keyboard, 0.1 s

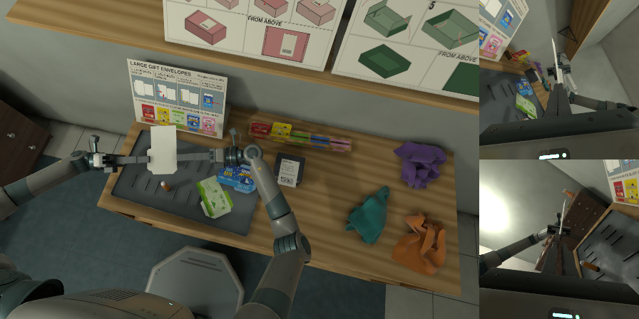R -202 890 345, -99 12 0, 11 94 33, 12. L -328 905 343, 99 -11 0, -11 -94 -32, 0. Base. Camera 1131, 1 93 36, 100 -1 0

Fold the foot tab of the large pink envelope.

R> a5 f2
